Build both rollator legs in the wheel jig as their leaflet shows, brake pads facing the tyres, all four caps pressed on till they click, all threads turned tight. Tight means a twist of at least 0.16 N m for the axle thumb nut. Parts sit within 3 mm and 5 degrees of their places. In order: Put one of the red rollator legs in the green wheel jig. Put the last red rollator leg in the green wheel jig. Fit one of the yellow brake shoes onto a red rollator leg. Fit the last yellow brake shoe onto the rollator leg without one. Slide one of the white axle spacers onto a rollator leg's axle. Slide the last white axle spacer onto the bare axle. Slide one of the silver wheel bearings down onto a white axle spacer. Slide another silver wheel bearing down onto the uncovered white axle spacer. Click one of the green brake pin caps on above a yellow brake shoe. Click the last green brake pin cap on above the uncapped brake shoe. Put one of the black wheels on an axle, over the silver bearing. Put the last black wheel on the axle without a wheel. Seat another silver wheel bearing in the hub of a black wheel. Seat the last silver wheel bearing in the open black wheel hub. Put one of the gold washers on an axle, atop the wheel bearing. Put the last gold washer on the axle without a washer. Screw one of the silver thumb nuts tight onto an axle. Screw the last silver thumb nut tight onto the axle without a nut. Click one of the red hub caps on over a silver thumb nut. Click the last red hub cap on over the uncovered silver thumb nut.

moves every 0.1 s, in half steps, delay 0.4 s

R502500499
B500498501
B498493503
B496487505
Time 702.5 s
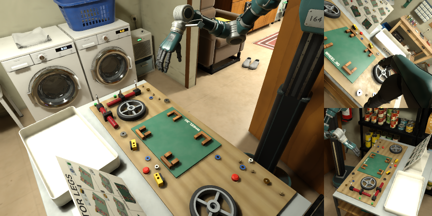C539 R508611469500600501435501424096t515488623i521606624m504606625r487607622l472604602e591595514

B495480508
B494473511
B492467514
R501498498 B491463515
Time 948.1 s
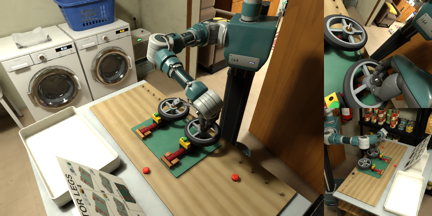C539 R535646402500600500532500595023t515528624i524566626m506565625r490540566l479539560e495581446

R502500501500582500500t503523492i498488496r500500497
R502498501498590501500t504518494i499490497m500492497r500500497l501501497e456498558
R502498501498570499500t505520493i498488496m500491496r500500497
R502498501499548498500t505523492i498487496m500490496r500500497l500500498
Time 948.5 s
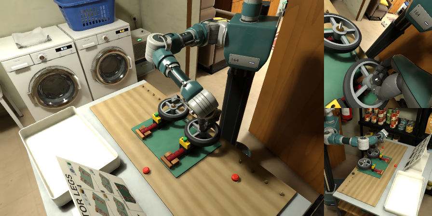C539 R535646402500600500550500587019t514530624i524565625m506563625r490540564l479539559e493582448

R504498501500538500500r500500497l500500498
R504498501500536500500t505523491l500500498e485494527
R502498501498536501500t504518494i498490497m499493497r500501497l500501498
R503498503498548501500t504517494i498491497l500501498
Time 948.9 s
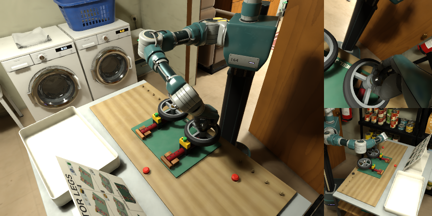C539 R534646402499600500586500551018t514530624i524564625m506563625r490540561l479540556e485581459

R502498501500576500500e473488560
R502498501499596498500t504519494i499490497r500501499l500501499
R502498501498600499500t504521493i499489497m500492497l500501499e478466571
R503498503498594501500t504524491i498487496m500491496r500501499
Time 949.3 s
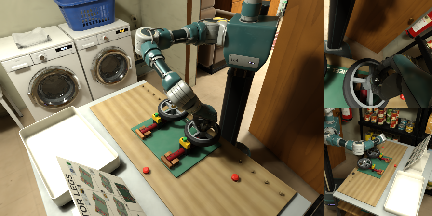C539 R534646402499600500598501521018t515530624i524564625m506562624r490540558l479540553e482581465

R505498503498576501500t504525491r499501499
R504498501498558501500t505526490i498485495m500489495e509444516
R504498501498550501500m500489496r499501499e522428498
R504498501500548500500
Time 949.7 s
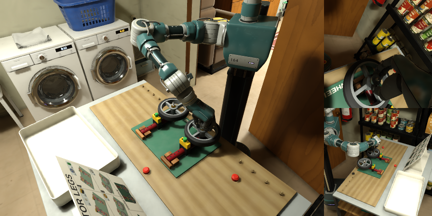C539 R534647402500600501590501455018t515530624i524564625m506562624r490541557l478541551e477576478

R505498503500548500500e517456495
R505500503501546502500e501496502
R505500503501546502500e484534509
R505500503501548502500e477554508
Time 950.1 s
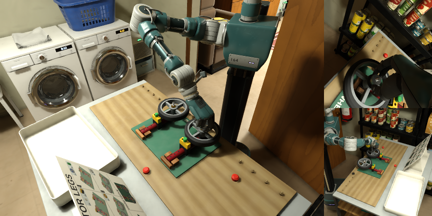C539 R534647402500600500562500421017t514530624i525564625m506562625r490542556l478541551e479563482

R504500501499548502500
R504500501499548502500t508526491m500488495r500501500
R504498501498542501500
R504498501500530500500
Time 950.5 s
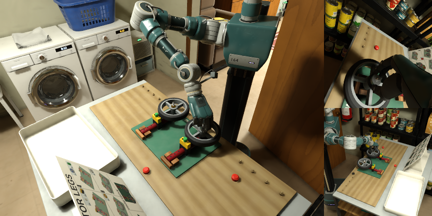C539 R534646402500600501532501405017t513531624i525564625m506562625r489542556l478542551e479560482

R504500501501522502500
R504500501501518502500
R504500501501514502500
R504500501501508502500
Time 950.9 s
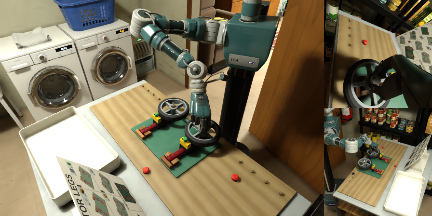C539 R534646402501600500500500400017t514531624i525564625m507562625r490543556l478542551e478567481

hold
hold
R504500501501524502500
R504500501501548502500
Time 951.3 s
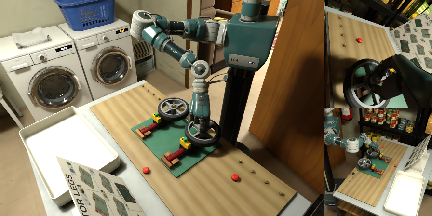C539 R534646402500600500488500401017t515531624i525564625m507562625r490543556l478542551e478568478

R506500500501550502500
R506500500501542502500
R504500501501524502500
hold
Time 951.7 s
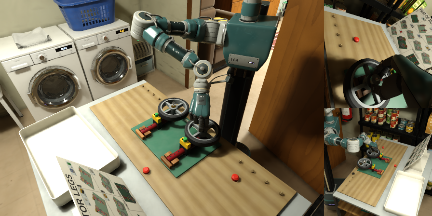C539 R534646402500600500476500403017t515531624i525564625m507562625r490543556l478542551e479568476

R502500501501502502500
hold
hold
R504500501500524500500e512496478
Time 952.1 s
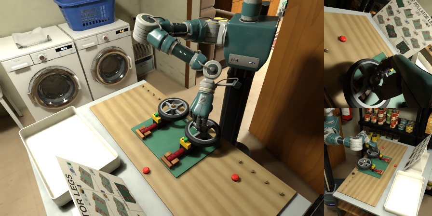C539 R534646402500600500453500412017t516531624i525564626m507562625r490543556l478542551e482569469

R504500501500548500500
R506500498501550502500t506525490i496484495
R504500499501542502500
R502500501501526502500
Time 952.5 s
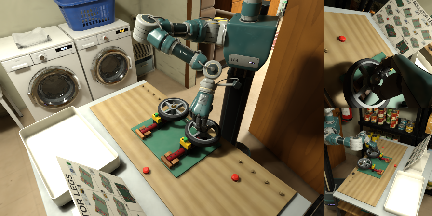C539 R534646402500600500451500413017t516531624i525565626m507562625r490543556l478542551e482569469

hold
hold
hold
R504500499501512502500e511496487
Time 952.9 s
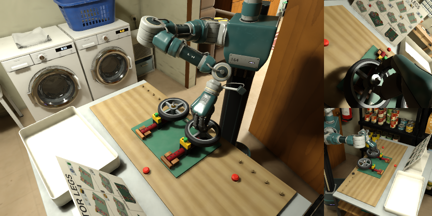C539 R535646402501600500425500434018t514531624i524564626m507562625r490543556l478542551e486569460

R504500499501524502500
R504498499502524501500t509526490
R502498501502520499500
R502500501500512500500
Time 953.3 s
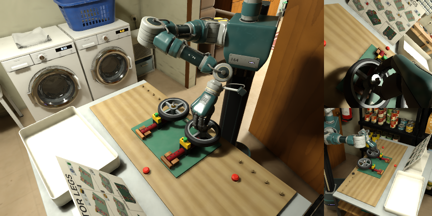C539 R534646402500600500424500435018t514530624i524564626m507562625r490543556l478542551e487569459

hold
Rt511526490
R502498501500502500500
Rt509520493i498489496m499490495
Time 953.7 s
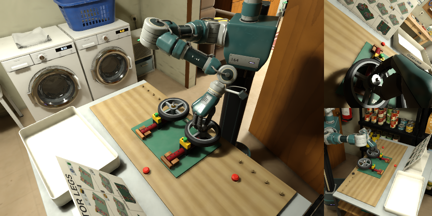C539 R534646402500600501415500448018t513530624i523564626m507562625r490543556l478542551e490569456

Rt503507499i499496499m499497499
R504496499t500499500i500501500m500501500
R504494499t500499500i500501500m500501500
R504492501t501499500i500502500m501502500
R502488501t501498500i500502500m500502500
R502482501t501495500i500505500m500505500r500499501l500499501
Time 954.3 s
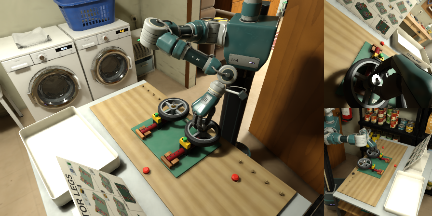C539 R534646402500600501414500449018t513530624i523564626m507563625r490543556l478542551e490569455

R502472501t502492500i500507500m499508500r500499502l501498503
R502464501t502494500i500505500m500506500r500498506l501498505
R502474499t502497500r500499504
Rt501500500r500497504
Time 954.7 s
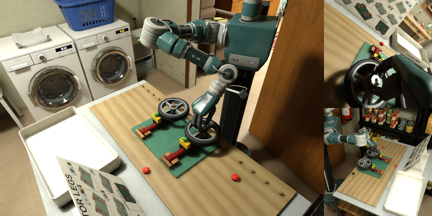C539 R535645402500600501414500449024t512527624i524566626m507566626r490543556l478542551e490568456

Rr500498504l500500502
hold
R502498501m499500500l500500502
R502490501r500501501e501486502
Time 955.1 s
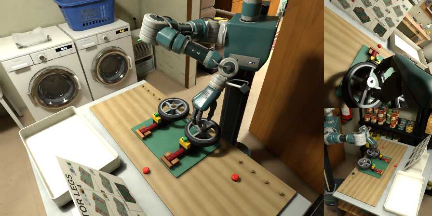C539 R535639402500600501414500449037t514521624i524572626m507573626r490541561l479539555e490566457

R502478501r500501501l501500502e501472502
R504462501r500501501e500462500
R504452501e499456502
R502446501r500500501e499454504
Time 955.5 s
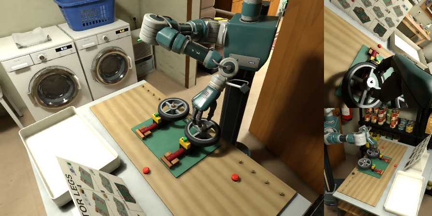C539 R534639402500600501414500449036t515521624i524572626m507573626r490539564l478539557e490566457

R502452501e499458504
R502460501e499464502
R504466501e498468501
R504464499e498466501
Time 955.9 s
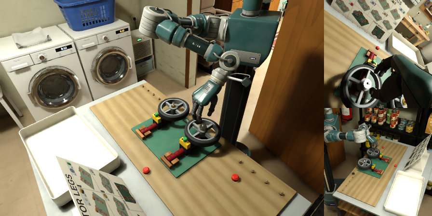C539 R535632402500600501414500449036t515521624i524572626m506573626r490540566l479539559e490558457

R502464501e498466501
R502462501e498462501
R502460501e498460501
R504464501e499462498
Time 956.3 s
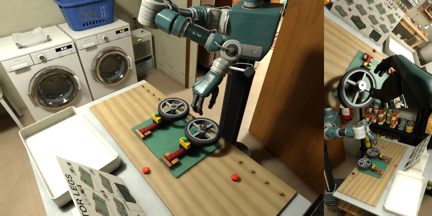C539 R534623402500600501414500449036t515521624i524572626m506573626r490540566l479539559e490549458

R504476501e499472498
Re499488498
hold
hold
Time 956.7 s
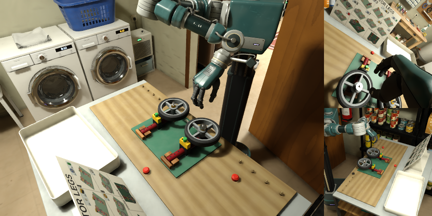C539 R534614402500600501414500449036t515521624i524572626m506573626r490540566l479539559e490541458

hold
hold
R483492505500496500500t500496500i500504500m500504500
R459486510500492500500t500494500i500506500m500506500
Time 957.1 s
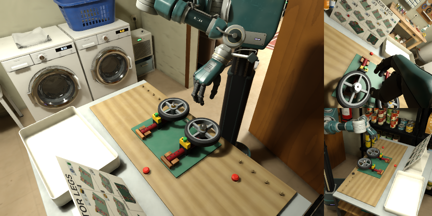C539 R535612402500600501414500449036t515521624i524572626m506573626r490540566l479539559e490537457

R435490519500486500500
R422498526500480500500e447508598
R415506539500476500500e448514617
R419512552498472501500e452526632
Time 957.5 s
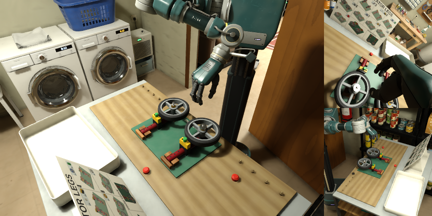C539 R532611403500600501415500447040t515520624i524574626m506575626r490540566l479539559e489537459

R432518569498468501500e460538646
R446522580500466500500
R461528588500466500500
R473530589500464500500
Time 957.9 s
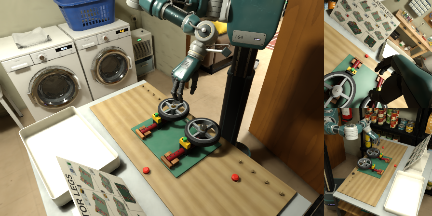C539 R515611409500600501424501435048t515515624i524578626m506579626r490540566l479539559e479539478

R484532590500464500500
R488534591500464500500
R492538590500464500500
R497542590500464500500
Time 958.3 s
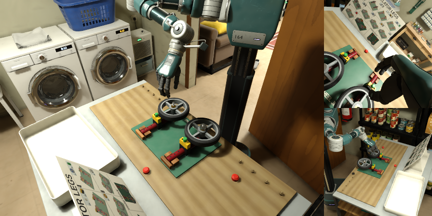C539 R503616426500600501442500418048t515515624i524578626m506579626r490540566l479539559e472548510

R498548590500464500500
R500552587501464502500
R501560583501466502500
R501568577500468500500
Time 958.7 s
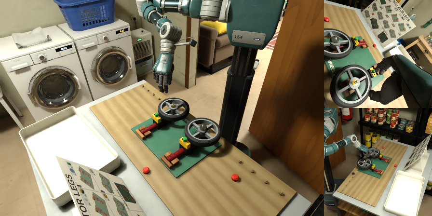C539 R500624445500600500466500406048t515515624i524578626m506579626r490540566l479539559e480563543

R502576566500470500500
R501582554500474500500
R500580535500480500500e477460484
R502572520501486502500e456462461
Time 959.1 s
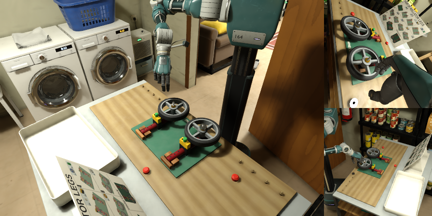C539 R500636464500600500491500400048t515515624i524578626m506579626r490540566l479539559e498571566

R502556508502490501500e456476461
R504540501e468490468
R504520499e482496482
R506506498
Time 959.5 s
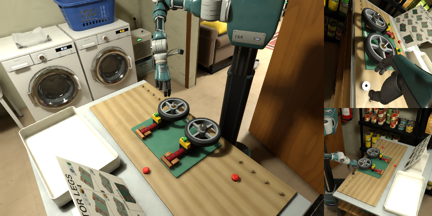C539 R500653474500600500508500400048t515515624i524578626m506579626r490540566l479539559e501565570

hold
R504500499
R502502499t500504500i500496499m500496499
R502512499t500506500i500494499m500494499
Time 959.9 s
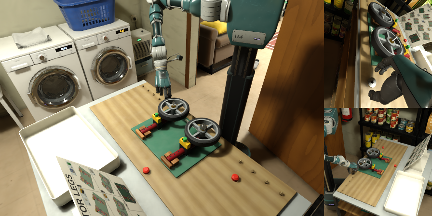C539 R500660475500600500511500401048t515515624i524578626m506579626r490540566l479539559e494562563

R503522497
R503526495t500505500i500496500m500495500e479502479
R503524495t500504500i500496500m500496500e481500478
R503518497t500504500m500496500e485500483
R504510499t500504500i500496500m500496500
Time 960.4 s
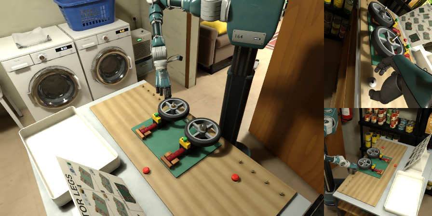C539 R500661475500600501511500401042t515518624i524575625m506576625r490540566l479539559e494562563

Rt500504500i500497500m500496500
Rt500504500i500496500m500496500
Rt500505500i500496500m500496500
Rt500505500m500496501
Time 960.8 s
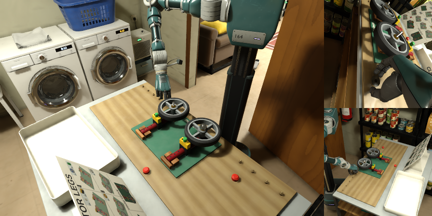C539 R500666475500600501511501401032t515523624i524570625m506570625r490540566l479539559e490563559

Rt500506499i500496500m500496500
Rt500501500m500501500
Ri500496500
Rt501506499i500499500m500496499
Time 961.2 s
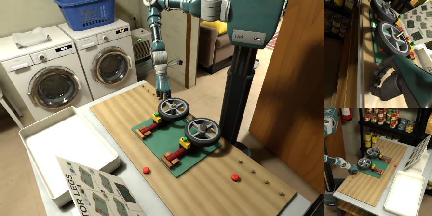C539 R500666475500600501511501401024t515526625i524566625m506565625r490540566l479539559e490563559

Rt501514496i499496498m500492497r500500498l500500498
Rt502521493i498493497m500489496r500500497
Rt502522493i498492497m500490496l501500497
Rr500500497
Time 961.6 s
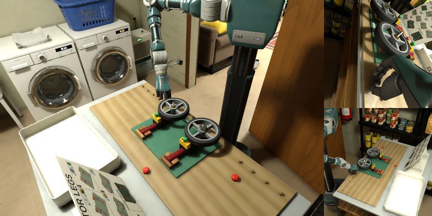C539 R500666475500600501511501401022t515527625i524563625m506565626r490540566l479539559e490563559

Rr500500497l501501498
Rm499489496l500500498
Rr500500497l500500498
hold
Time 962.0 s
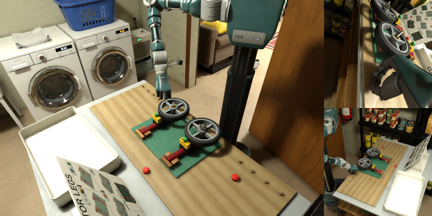C539 R500666475500600501511501401019t515529624i523563625m506564625r490540564l479539557e490563559

Rr500501497l500501498
hold
hold
R503502497t501520494r500501498l500501498
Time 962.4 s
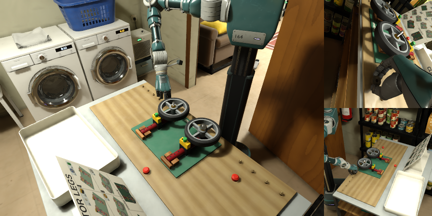C539 R500666475500600501511501401019t515529624i523563625m506564625r490540560l479540554e490563559

hold
R503504497
Rr499501499l500501499
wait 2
R504488499499498498500
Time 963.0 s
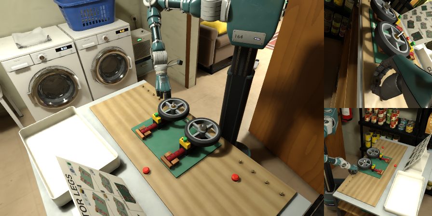C539 R500666474500600501511501401019t515529624i523563625m505564625r490541557l478541552e490563559

R504472499499494498500
R503464497500484500500
R503464495501474502500
R505464495500468500500
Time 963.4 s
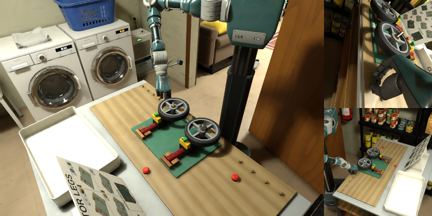C539 R500666474500600501511501401019t515529624i523562625m505564625r490542556l478542551e490563558

R506462492500464500500
R506456486500450500500
R509448479498436501500
R509448474498428499500t500520494r500501500
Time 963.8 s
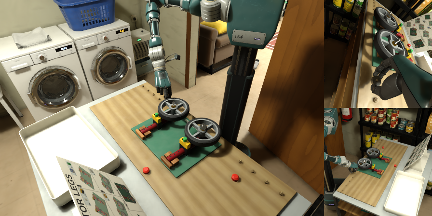C539 R500658474500600501525501403019t515529624i523563625m505564626r490542556l478542551e490557558

R509454473500428500500
R508462469502428499500
R507466467502428499500
R508470462500428500500
